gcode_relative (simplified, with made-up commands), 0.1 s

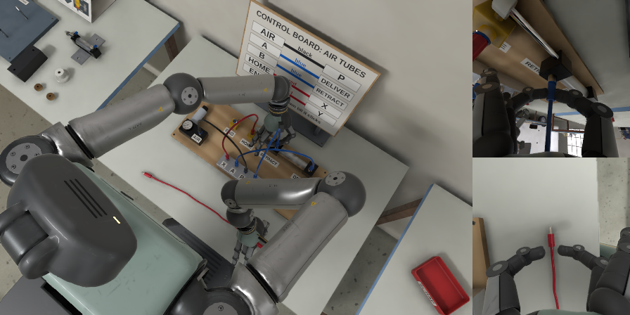R 263 -216 42, -7 -37 -92, -100 1 8, 18, tips 0 -18 129, 23 103 129, 0 17 131, -23 101 131. L 573 -75 72, -36 -33 -87, 72 -70 -3, 6, tips 0 13 128, 23 -89 140, 0 -11 131, -23 -78 145. Base. Camera 177 -206 1182, 23 19 -95, 60 -80 -1

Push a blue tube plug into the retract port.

T1 G91 G1 X-1.4 Y-1.1 Z-3.8 A0.0 B0.0 C0.0 S18.0
T2 G91 G1 X0.0 Y0.0 Z0.0 A0.0 B0.0 C0.0 S0.0
T2 M100 (thumb) 0.0 1.4 0.7
T2 M100 (middle) 0.0 -2.4 1.6
